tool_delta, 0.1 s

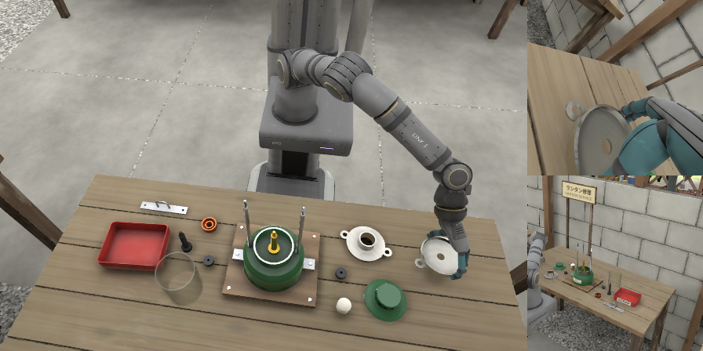R 421 800 352, -13 99 -6, 30 -2 -95, 81, tips 13 -15 101, 18 94 102, 3 93 103. Base. Camera 868, -2 80 60, 100 2 0

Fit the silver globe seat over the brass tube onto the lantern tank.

R454502452501500504500t499512503i500489503m500494501 B500500500
